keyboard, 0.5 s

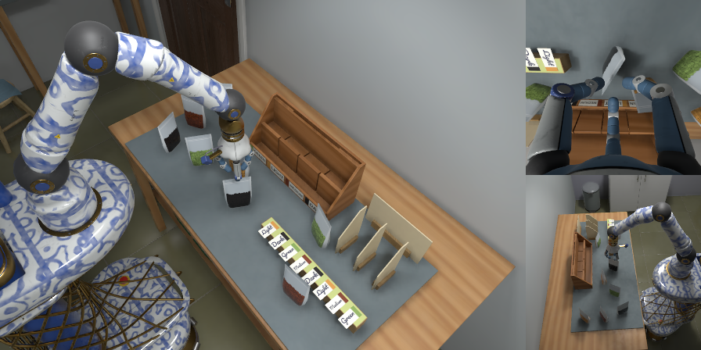R -80 904 716, 0 100 0, -17 0 99, 31, tips 0 -24 146, 20 12 147, -20 12 147. Base. Camera 1078, 0 79 61, 100 0 0

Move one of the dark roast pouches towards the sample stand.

> a2 f19 x10 thumb 0 6 0 index -4 -3 0 middle 4 -3 0
